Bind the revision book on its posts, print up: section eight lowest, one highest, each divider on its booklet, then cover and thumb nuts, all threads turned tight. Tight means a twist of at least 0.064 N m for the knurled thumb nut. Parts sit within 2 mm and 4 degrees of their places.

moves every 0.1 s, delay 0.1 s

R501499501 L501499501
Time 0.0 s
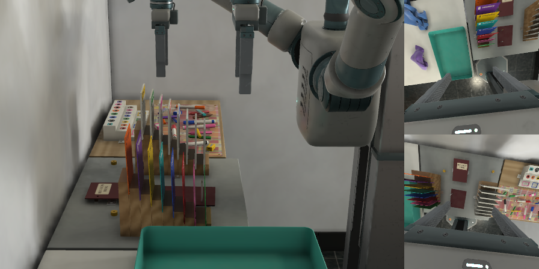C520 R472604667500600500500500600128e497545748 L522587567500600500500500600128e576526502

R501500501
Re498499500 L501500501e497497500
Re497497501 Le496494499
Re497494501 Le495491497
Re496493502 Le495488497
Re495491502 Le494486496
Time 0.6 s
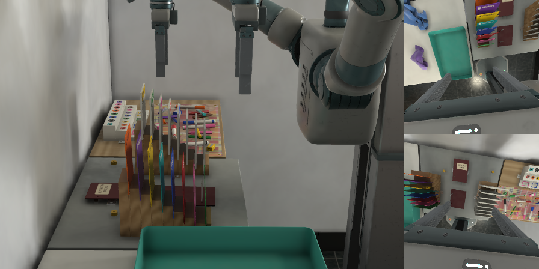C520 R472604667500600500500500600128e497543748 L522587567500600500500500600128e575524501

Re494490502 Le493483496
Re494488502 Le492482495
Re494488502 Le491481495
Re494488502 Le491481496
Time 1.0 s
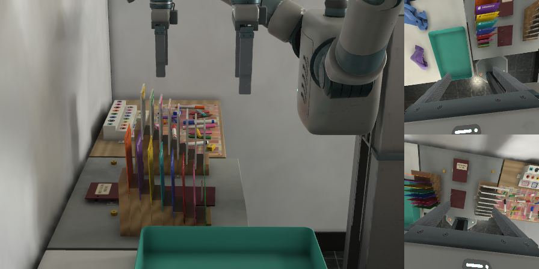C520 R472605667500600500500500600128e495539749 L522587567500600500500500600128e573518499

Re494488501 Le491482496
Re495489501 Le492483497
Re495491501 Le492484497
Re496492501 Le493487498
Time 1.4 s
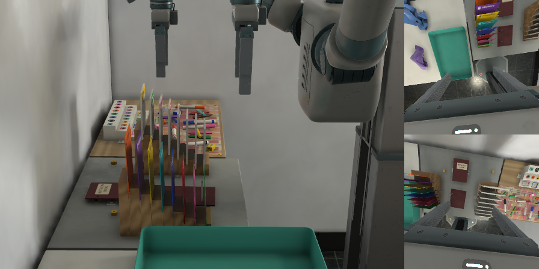C520 R472605667500600500500500600128e493535749 L522588567500600500499500600128e571512498

R501498501e497494500 L501498501e494489499
Re498496500 L502498501e496493499
hold
hold
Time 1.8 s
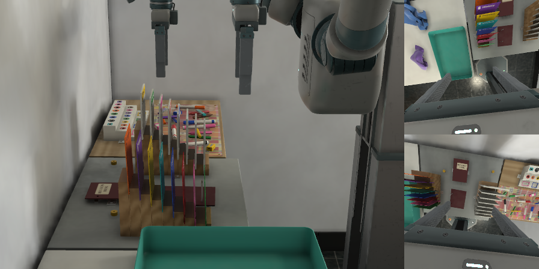C520 R472605667500600500500500600128e493533749 L522587567500600500500500600128e570509497

hold
hold
B494501500
B481502501
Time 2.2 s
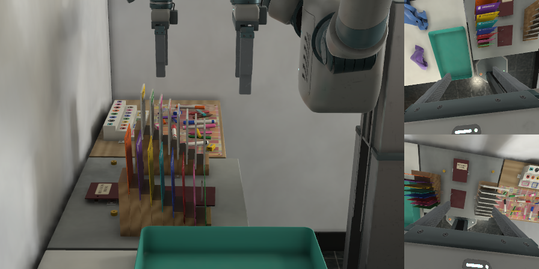C520 R472605667500600500500500600128e493533749 L523587567500600500500500600128e571509497

B467504501
R508496500 B463505502
B470504501
B486501501
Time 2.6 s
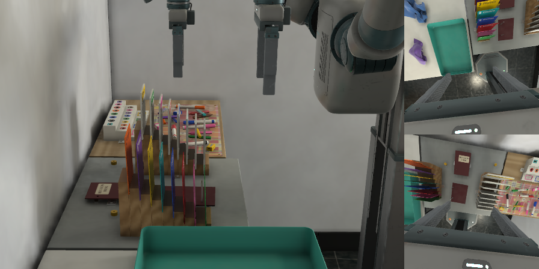C520 R489603664499600500499500600128e507533747 L540587565499600500499500600128e586509495

hold
hold
hold
hold
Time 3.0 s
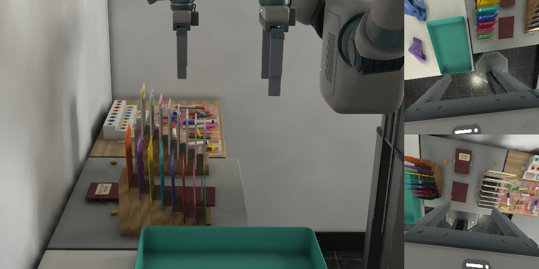C520 R485606665501600500499500600128e507533747 L536588565501600500499500600128e585509496

hold
hold
hold
hold
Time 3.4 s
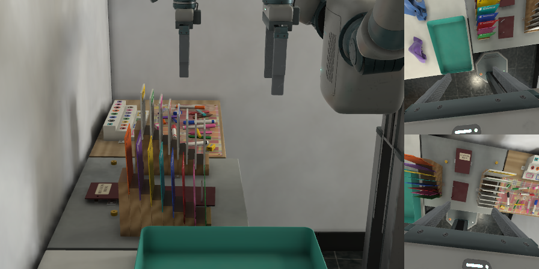C520 R488604664500600500499500600128e507533747 L539587565500600500499500600128e586509496

hold
hold
hold
hold
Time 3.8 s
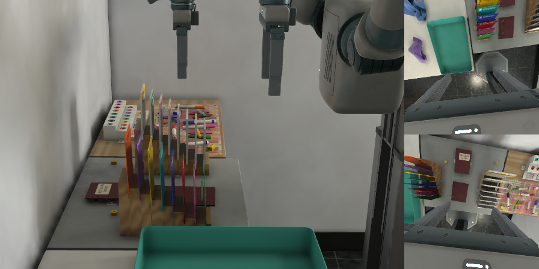C520 R487604665500600500499500600128e507533747 L538587565500600500499500600128e586509496

hold
R500500501 L500498501
R500501501e498500499 L500496501e498496501
Re498498500 L501493501e498493501
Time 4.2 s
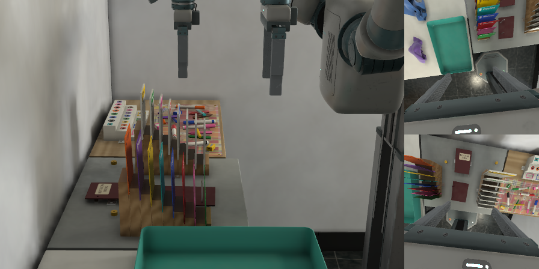C520 R487605665500600500499500600128e507533747 L538587565500600500499500600128e586509496

Re497496500 L502489501e498489501
Re497495500 L502486501e498486501
Re496494500 L501484501e497484501
Re496493500 L501481501e497481501
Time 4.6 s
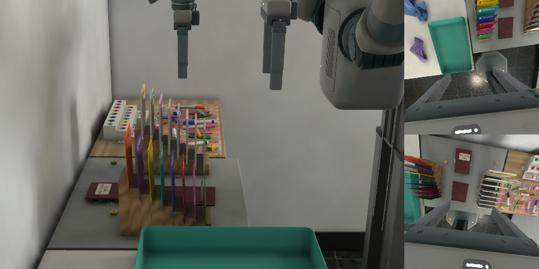C520 R487605665500600500499500600128e506531747 L538583565500600500499500600128e586505496

Re495492500 L501479501e497479501
Re495491500 L501477501e498476501
Re495490499 L502475501e498475501
Re495490499 L502473501e498474501
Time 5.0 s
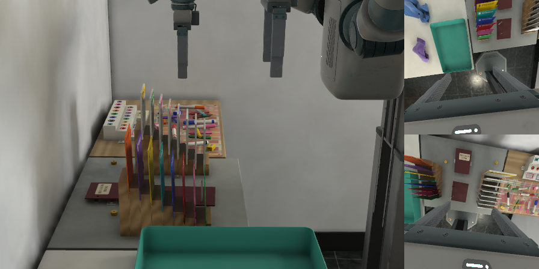C520 R487605665500600500499500600128e505528747 L538576565500600500499500600128e586498496

Re495490499 L501472501e498473501
Re495490499 L501471501e498473501
Re495490499 L501471501e498472501
Re495489499 L501470501e498472501
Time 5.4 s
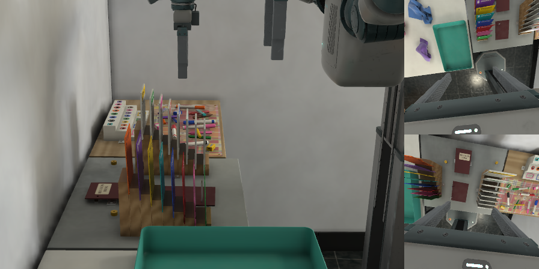C520 R487605665500600500499500600128e503524747 L538566565500600500499500600128e586489496

Re495490499 L501471501e498472501
Re495490498 L501471501e498472501
Re496490498 L502473501e498472501
Re496489498 L502474501e497472501
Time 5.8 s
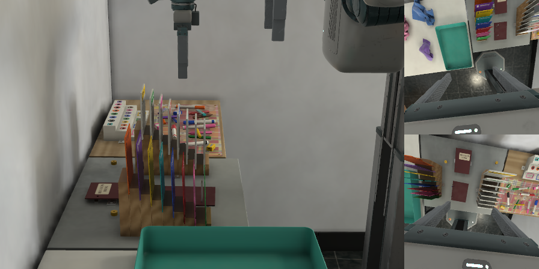C520 R487605665500600500499500600128e502520746 L538557565500600500499500600128e586480496

Re496489498 L502476502e496473501
Re497491498 L501478502e496476501
Re497493499 L501480501e497479501
R501499501e498494499 L501483501e498483501
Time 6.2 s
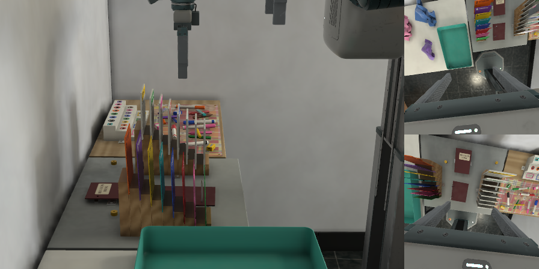C520 R487605665500600500499500600128e501517746 L538549565500600500499500600128e586471496

Re498495499 L501485501e498486501
R501498501e499496499 L502488501e498489501
L502491501e498491501
hold
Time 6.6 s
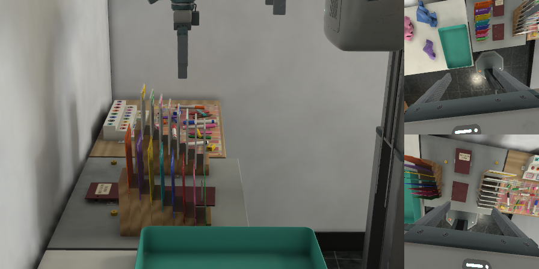C520 R487605665500600500499500600128e500515745 L538545565500600500499500600128e586467496

hold
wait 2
R502499501
R505500499498502498500
R511501496496504496500
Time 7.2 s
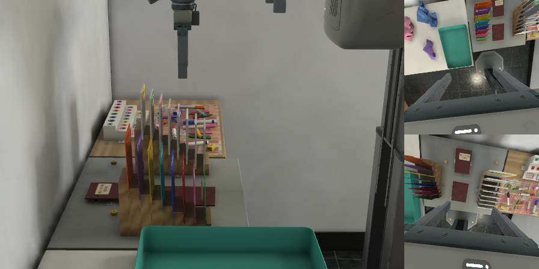C520 R488605664501600499500501600128e500515746 L538545565500600500499500600128e586467496

R517503492494507493500
R524504488492509491500e502511507
R529505484490512488500e503512510
R535503480487516485500e505516513
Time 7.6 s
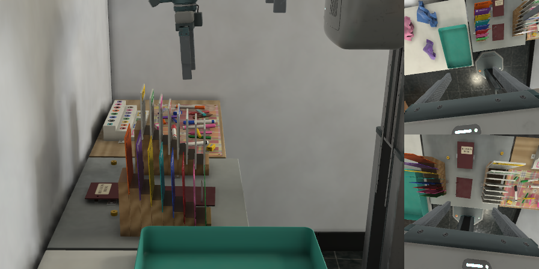C520 R494606661510599491510508599128e501518748 L538545565500600500499500600128e586467496

R539500476485520481500e507521517
R542496472484523478500e508524519
R544490468483526475500e509527519
R542483464483530471500e511528522
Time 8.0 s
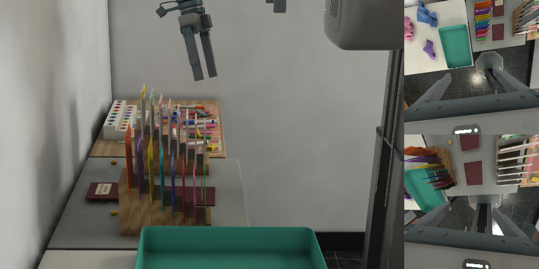C520 R507606651527591469537519591128e503525754 L538545565500600500499500600128e586467496

R539475461482533468500e513530522
R532467460482536464500e515530523
R523459460483538461500e516529523
R511453461484541458500e517528522
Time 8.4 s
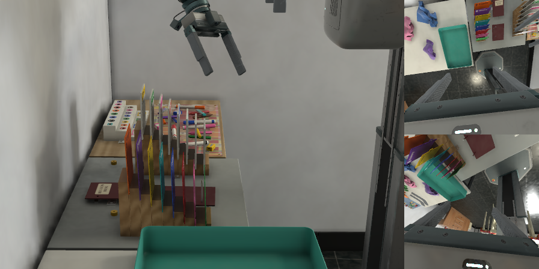C520 R519594636540565435580509559128e508534761 L538545565500600500499500600128e586467496

R499448464485542455500e517526520
R486445468485543452500e518524521
R473445474486543450500
R462448481487543447500
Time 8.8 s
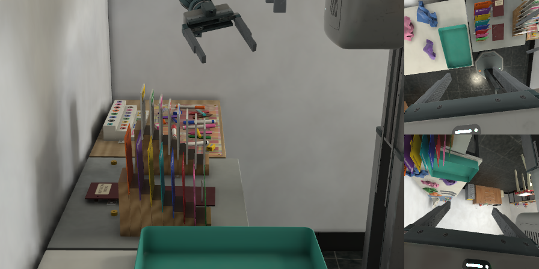C520 R515579626531536412594471521128e513541767 L538545565500600500499500600128e586467496

R451453488487542445500
R443461496487542443500
R438469504487541441500
R435480512487540439500
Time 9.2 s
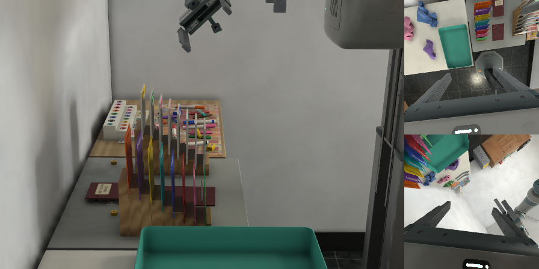C520 R497565623499512401558419489128e518546772 L538545565500600500499500600128e586467496

R435491519487539438500
R438502524486539437500
R444513529486538438500e505506504
R452523532486538439500e503504503
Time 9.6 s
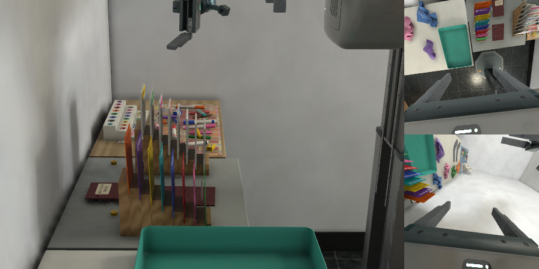C520 R476564630462512408484402494128e521549775 L538545565500600500499500600128e586467496

R461530535486537441500e501501500
R471536536487537443500e499500499
R482541538488537446500e498500498
R492544539490537448500e497500497
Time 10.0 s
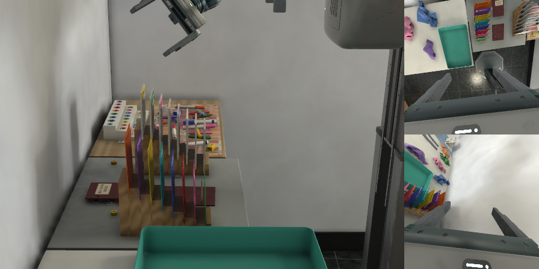C520 R464576642441532426430434528128e521549775 L538545565500600500499500600128e586467496

R501546540492537452500e496498497
R510546541494536455500e497499498
R518544542496535458500e497498497
R524541542497535462500e497498497
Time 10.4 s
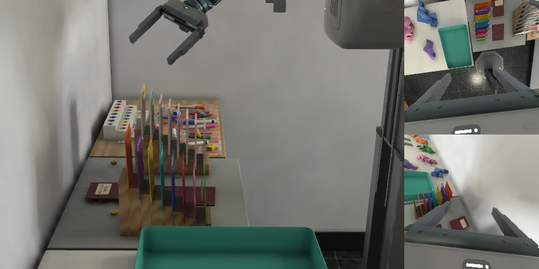C520 R466591656439560448425480564128e521549775 L538545565500600500499500600128e586467496

R529537541499534465500
R533532540502532469500
R535527539503530472500
R536523537505528475500
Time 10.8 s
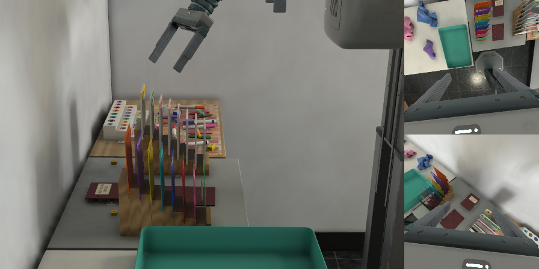C520 R476603669451581469452504588128e520549774 L538545565500600500499500600128e586467496

R535519535506525478500
R534514533506523481500
R531510530506520484500
R528507527507518486500
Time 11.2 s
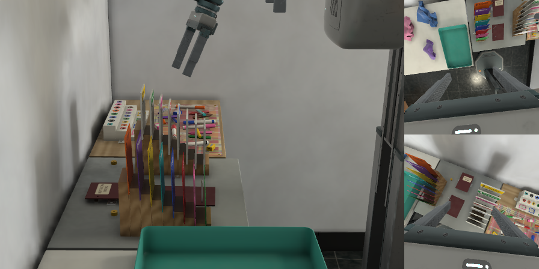C520 R488609681467593488483507598128e520549774 L538545565500600500499500600128e586467496

R525505523506515489500
R521503519506512491500
R517501515505509493500
R513500511504507495500
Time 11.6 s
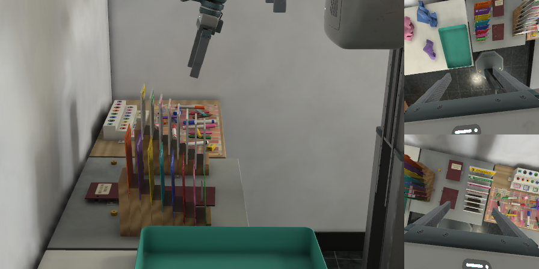C520 R494610687475597497496502600128e519549773 L538545565500600500499500600128e586467496

R508500507
hold
hold
R502499501
hold
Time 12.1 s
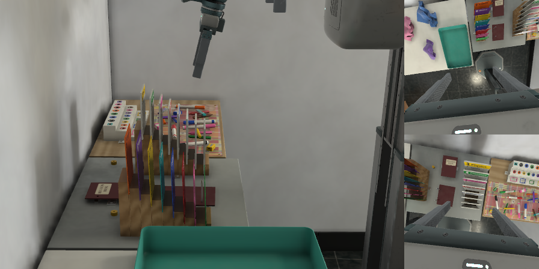C520 R497610689477597500500500600128e519548773 L538545565500600500499500600128e586467496

hold
hold
hold
R502499501
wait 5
L500500501501499500500
L498501502501498501500
L496502502502496501500
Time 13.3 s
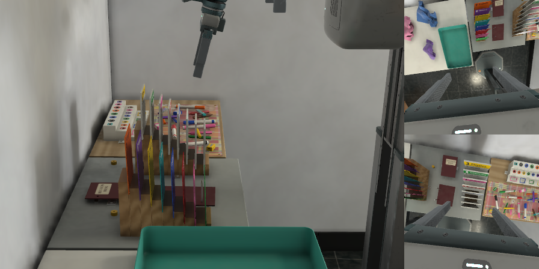C520 R497610689477597500500500600128e519548773 L537545565500600501498499600128e586467496

L495503503503495502500
L493504504504493502500e500502498
L491505504505492503500e501502499
L489505504505491503500e501502498
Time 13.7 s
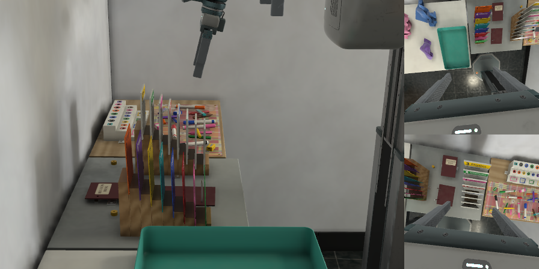C520 R497610689477597500500500600128e519548773 L535547566498600505491495599128e586468495

L487506505506489504500e501504497
L485507505507488504500e501505497
L483508505509486504500e502506496
L481509505510485504500e502507495
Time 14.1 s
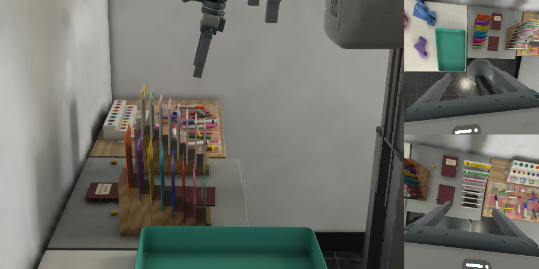C520 R497610689477597500500500600128e519548773 L530549568493599512478487597128e587470494

L479509506510484504500e501506495
L478510505511483505500e502508495
L477510505512482505500e503509495
L475510504513480505500e504511493
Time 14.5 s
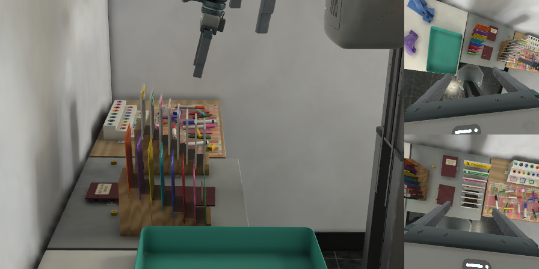C520 R497610689477597500500500600128e519548773 L522553569485596523461473588128e588472492

L474509504514479504500e503511493
L473509503515479504500e503511493
L472509502516478504500e504512492
L472510501517478504500e504512493
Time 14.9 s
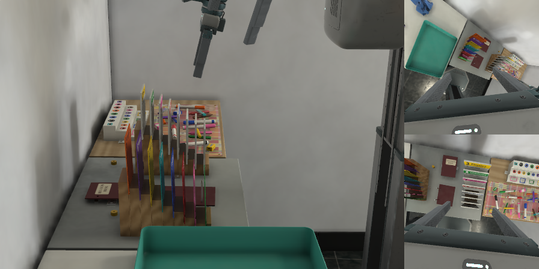C520 R497610689477597500500500600128e519548773 L511557570472589535440455567128e589476489

L472509500519477504500e504513493
L472509498520477503500e504513493
L473508497521477503500e504515492
L475508496522477502500e504515493
